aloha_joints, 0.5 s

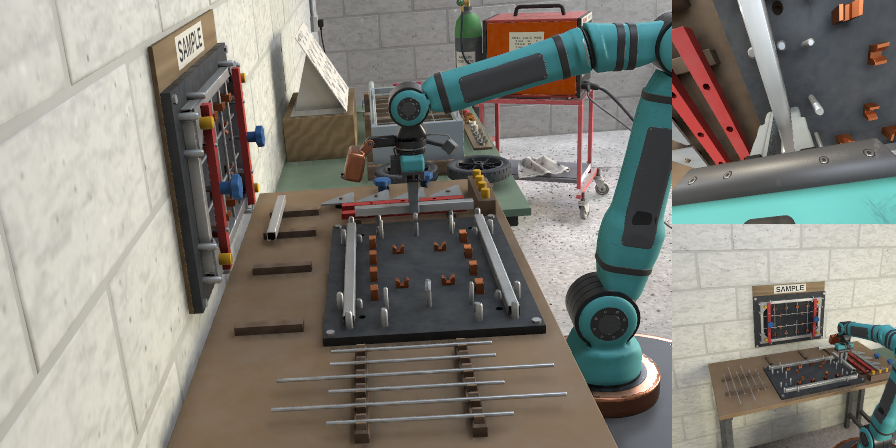R joints -3 -18 122 0 76 -2, 466 20 69, 0 0 -100, -9 100 0, 20. Camera 380 1728 663, 14 -93 -34, -99 -12 -8
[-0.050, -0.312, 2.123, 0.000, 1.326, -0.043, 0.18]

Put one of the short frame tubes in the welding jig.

[-0.049, -0.326, 2.159, 0.002, 1.257, -0.044, 0.00]
